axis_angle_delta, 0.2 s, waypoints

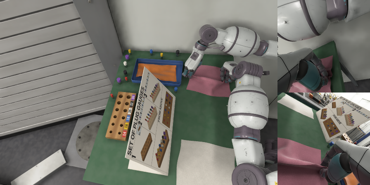R 626 -298 22, 5 -1 -100, 46 89 1, 0, tips 22 51 151, 30 69 154, 6 65 153. L 429 -305 22, 6 2 -100, -44 90 -1, 0, tips 22 -50 152, 30 -68 154, 6 -67 153. Base. Camera 596 404 945, 27 -47 -84, -94 -30 -14

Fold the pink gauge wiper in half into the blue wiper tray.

right position: -0.1 0.3 1.7; rotation: -0.59 0.39 -0.71 0.7; thumb: 0.1 1.3 -0.5; index: -0.1 -1.1 -0.4; middle: 0.0 -0.1 0.0
left position: -0.1 0.2 1.6; rotation: -0.39 -0.59 -0.71 1.4; thumb: 0.1 -1.3 -0.5; index: 0.0 1.0 -0.4; middle: -0.1 0.3 -0.1
base: 0.0 0.0 0.0
